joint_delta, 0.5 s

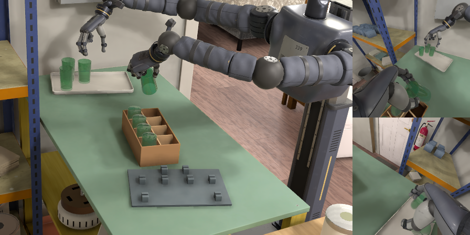R joints 78 65 -65 49 103 -68 -21, 605 -564 976, -4 25 -97, 100 7 -2, 63, tips 14 7 124, 24 86 126, 6 86 125, -10 40 66, -21 39 60. L joints 92 -2 -86 55 109 -54 20, 573 -205 1023, -40 -34 -85, -73 68 7, 40, tips 15 -18 124, 24 -74 125, 6 -73 125, -10 -43 56, -22 -42 51. Torso joints 654. Base. Camera 1432 1296 1771, -49 -74 -46, -85 51 9

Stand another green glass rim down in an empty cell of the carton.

R480514495504425577326501t500499500i500500500m500501500r500500499l500500500 L535500467575419499416485t502480496i499511498m500509497r500501500l500500500 B500500500
